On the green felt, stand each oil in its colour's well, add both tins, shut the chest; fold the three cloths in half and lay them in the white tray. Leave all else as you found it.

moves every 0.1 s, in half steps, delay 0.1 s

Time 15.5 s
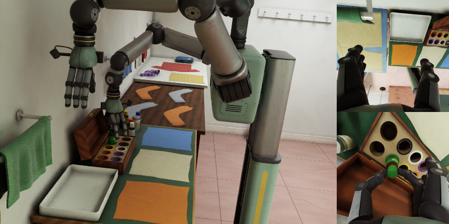C519 R450657617500600498564499423017t500481644i523578645m500515646r477578645e492552672 L445580497501600500509500600126t500576645i523426647m500426647r477426647e521507491

R503522502
R502520501
R502520501
R502514501
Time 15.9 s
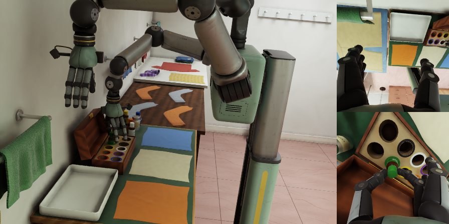C519 R450661617500600498564499423017t500481644i523578645m500515646r477578645e491554672 L445580497501600500509500600126t500576645i523426647m500426647r477426647e521507491

R503510502
R503506502
R503504502
R502502501
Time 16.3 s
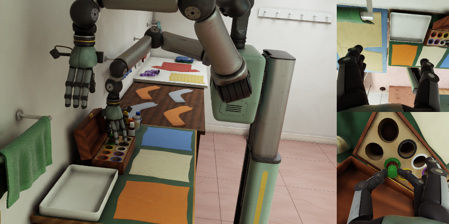C519 R450663617500600498564499423017t500481644i523578645m500515646r477578645e490556672 L445580497501600500509500600126t500576645i523426647m500426647r477426647e521507491

hold
hold
hold
Rt500506498m500490497
Rt500499500m500499500
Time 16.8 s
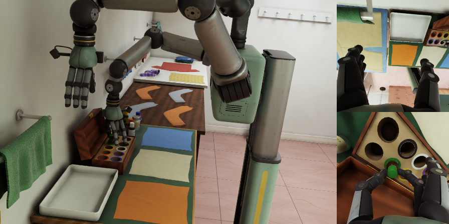C519 R450664617500600498564499423017t500481644i523578645m500515646r477578645e490557671 L445580497501600500509500600126t500576645i523426647m500426647r477426647e521507491

Rm500501500
Rt500499500
Rt500499500
Rm500501500
Rt500495500i500502499m500505500r500502499
Rt500491500i500513493m500510499r500513493
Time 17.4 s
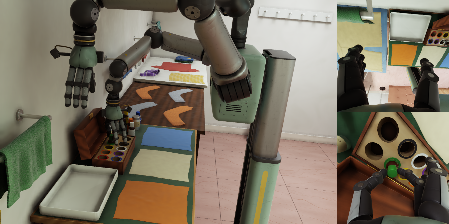C519 R450664617500600498564499423021t500478645i523578645m500518647r477578645e490557671 L445580497501600500509500600126t500576645i523426647m500426647r477426647e521507491

Rt500492500i500517490m500508499r500515491
Rt500496500i500517489m500505500r500514492
Ri500511492r500512491
Rt500501500i500509493r500510492
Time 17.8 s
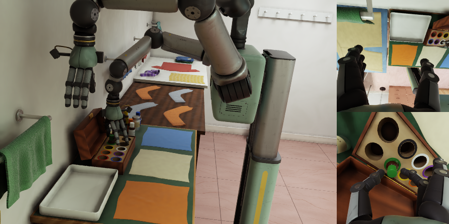C519 R450664617500600498564499423037t500471645i523595636m500526646r477594636e490557672 L445580497501600500509500600126t500576645i523426647m500426647r477426647e521507491

Rr500507494
Ri500504497
Rr500502498
hold
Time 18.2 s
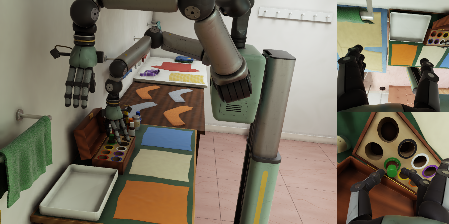C519 R450664617500600498564499423037t500472645i523602630m500527647r477602630e490557672 L445580497501600500509500600126t500576645i523426647m500426647r477426647e521507491

Ri500501499
R503496502i500502498
R503490502
R503478502
R503468502
R503466512
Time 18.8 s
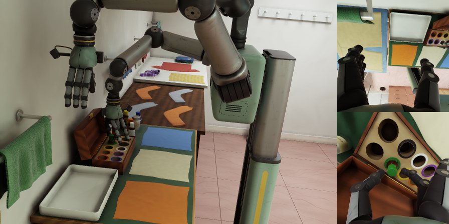C519 R450662618500600498564499423037t500472645i523601631m500527647r477602629e491555672 L445580497501600500509500600126t500576645i523426647m500426647r477426647e521507491

R505472529
R511484549
R513492568e519486545
R513498581
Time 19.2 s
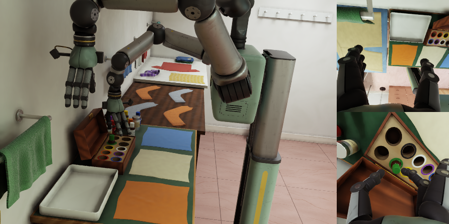C519 R451656623500600498564499423037t500472645i523601631m500527647r477602629e493552678 L445580496501600500509500600126t500576645i523426647m500426647r477426647e521507491

R514498584502500501500
R507498586
R495498585
R486500583501500498500
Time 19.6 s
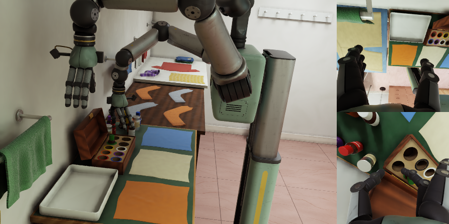C519 R453656641499600499564500423037t500472645i523601631m500527647r477602629e499550691 L445580497501600500509500600126t500576645i523426647m500426647r477426647e521506491

R478500581
R473500578
R475498572
R481500561502500501500e506516515
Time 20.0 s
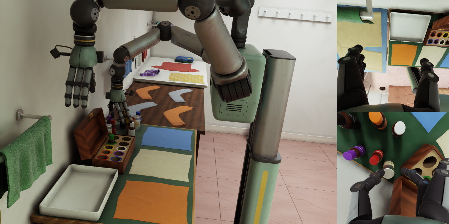C519 R447656661500600499564499423037t500472645i523601631m500527647r477602629e504551699 L445580497501600500509500600126t500576645i523426647m500426647r477426647e521507491

R486504545
R492508527
R497510510
R502510501
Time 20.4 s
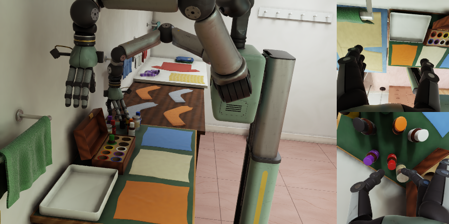C519 R444657669500600499564500423037t500472645i523601631m500527647r477602629e505553701 L445580497501600500509500600126t500576645i523426647m500426647r477426647e521507491

hold
hold
hold
R503502500
R501506498
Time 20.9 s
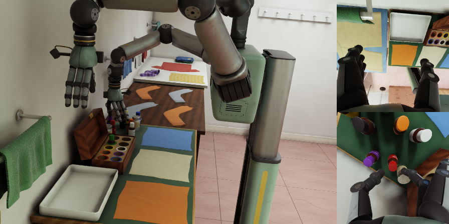C519 R444659670500600500564500423037t500472645i523601631m500527647r477602629e505554701 L445580497501600500509500600126t500576645i523426647m500426647r477426647e521507491

R501514498
R503520500
R503522500
R501520498
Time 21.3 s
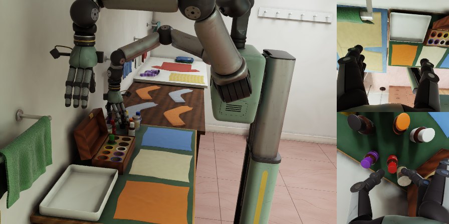C519 R444662669500600500564500423037t500472645i523601631m500527647r477602629e504556700 L445580497501600500509500600126t500576645i523426647m500426647r477426647e521507491

R503516500
R503510500
hold
hold
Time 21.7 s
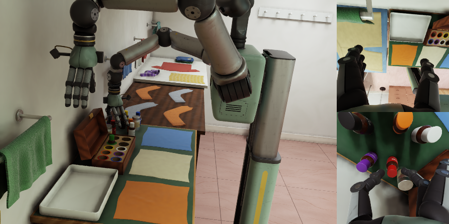C519 R444666669500600500564500423037t500472645i523601631m500527647r477602629e503558700 L445580497501600500509500600126t500576645i523426647m500426647r477426647e521507491

hold
Rt500503500i500502498m500496500
Rt500504500m500495500
Rt500504500m500495500
Rt500504500i500502498m500495500
Rt500504500m500495500
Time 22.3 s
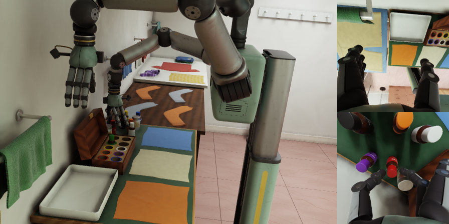C519 R444666669500600500564500423029t500475645i523600631m500522647r477602629e503558700 L445580497501600500509500600126t500576645i523426647m500426647r477426647e521507491

Rt500504500m500495500
Rt500504500m500495500
Rt500504500m500495500
Rt500499500m500499500
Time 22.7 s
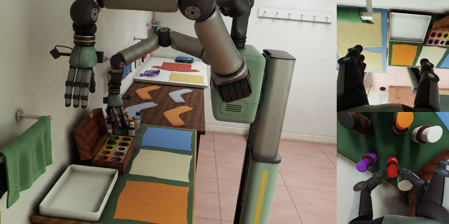C519 R444666669500600500564500423020t500479645i523600632m500517647r477602629e503558700 L445580497501600500509500600126t500576645i523426647m500426647r477426647e521507491

Rt500504499i500502498m500492497r500499501
Rt500509497i500499501m500485494r500496503
Rt500513495i500495504m500481491r500494505
Ri500493505m500483492r500494505
Rt500513495i500493505m500482492r500494505
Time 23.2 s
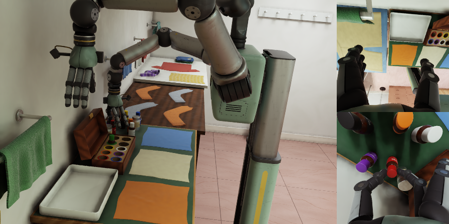C519 R444666669500600500564500423017t500480645i523598633m500515646r477599632e503558700 L445580497501600500509500600126t500576645i523426647m500426647r477426647e521507491

Ri500493505r500493505
Ri500493504r500493504
Ri500493504r500493504
R503496500i500495503r500493504
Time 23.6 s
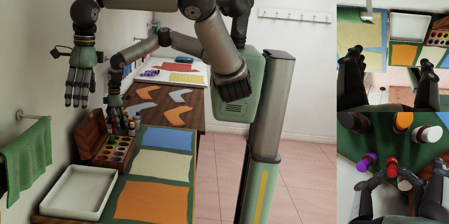C519 R444666669500600500564500423017t500480644i523589640m500515646r477591638e503558700 L445580497501600500509500600126t500576645i523426647m500426647r477426647e521507491

R503490500i500494503r500494503
R502480501r500495503
R502470501r500495503
R503458500i500496501
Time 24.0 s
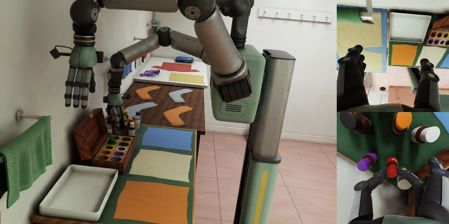C519 R444663669500600500564500423017t500480644i523581644m500515646r477583642e504556700 L445580497501600500509500600126t500576645i523426647m500426647r477426647e521507491

R504446501i500497501r500496502
R504438501r500496502
R503434500
R502436497e503466490
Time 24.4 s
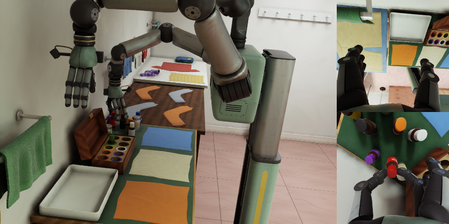C519 R444653669500600500564500423017t500480644i523578645m500515646r477580644e506551701 L445580497501600500509500600126t500576645i523426647m500426647r477426647e521507491

R505440491e503464487
R510456470
R518478443
R522494426
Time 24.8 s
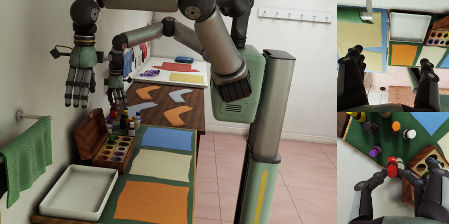C519 R445641666500600500564500423017t500480644i523578645m500515646r477578645e507544700 L445580497501600500509500600126t500576645i523426647m500426647r477426647e521507491

R522498419
R524500417
R524500417
R516498417e472496448
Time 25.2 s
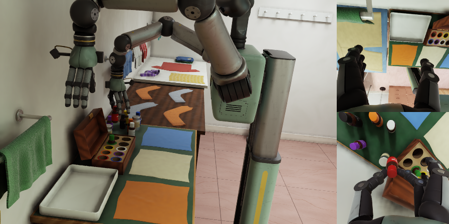C519 R450640649500600500564500423017t500480644i523578645m500515646r477578645e503544695 L445580497501600500509500600126t500576645i523426647m500426647r477426647e521507491

R506498416
R499496416
R496498416
R496498416
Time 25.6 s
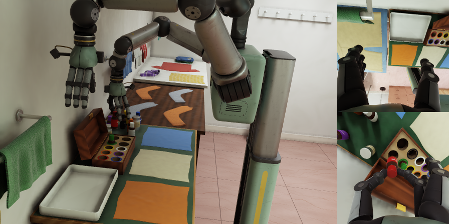C519 R451640628500600500564500423017t500480644i523578645m500515646r477578645e496544679 L445580497501600500509500600126t500576645i523426647m500426647r477426647e521507491

R495498415
R495498418
R496498416498500499500
R497498419e488498417
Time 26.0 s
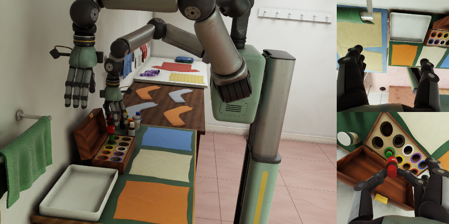C519 R449640611500600500564500423017t500480644i523578645m500515646r477578645e492545667 L445580497501600500509500600126t500576645i523426647m500426647r477426647e521507491

R496498416e496488411
R496498421e499494413
R497498425
R499500436
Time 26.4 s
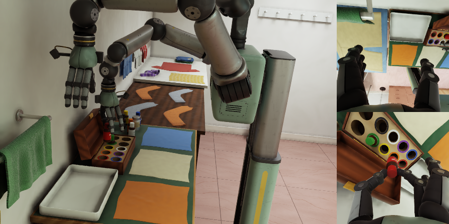C519 R448640590500600500564500423017t500480644i523578645m500515646r477578645e491544645 L445580496501600500509500600126t500576645i523426647m500426647r477426647e521507491

R498504448
R498514466
R501526486
R504532495
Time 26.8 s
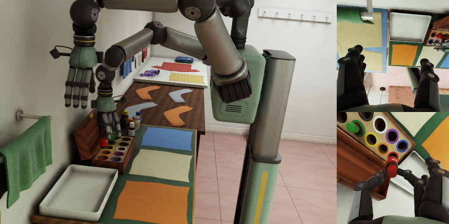C519 R447643580500600500564500423017t500480644i523578645m500515646r477578645e491548636 L445580496501600500509500600126t500576645i523426647m500426647r477426647e521507492

R502532501
R500526503
R503518502
R504510501
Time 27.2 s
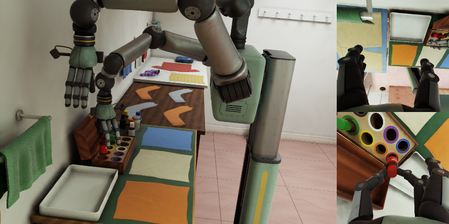C519 R447649579500600500564500423017t500480644i523578645m500515646r477578645e490552636 L445580497501600500509500600126t500576645i523426647m500426647r477426647e521507492

hold
hold
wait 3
R502496504
hold
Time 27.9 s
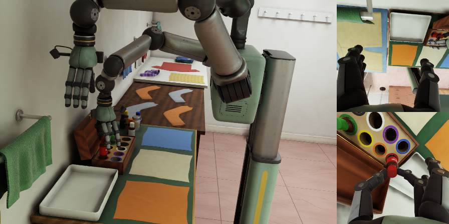C519 R447651579500600500564500423017t500480644i523578645m500515646r477578645e490552636 L445580497501600500509500600126t500576645i523426647m500426647r477426647e521507491

hold
hold
R503500502
R502502501
R502506501
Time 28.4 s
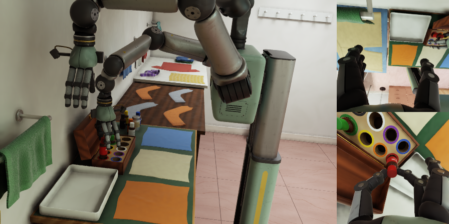C519 R447651579500600500564500423017t500480644i523578645m500515646r477578645e490552636 L445580497501600500509500600126t500576645i523426647m500426647r477426647e521507491

R502508501499500502500
R503508502
R503508502
R503508502t500513495m500483493
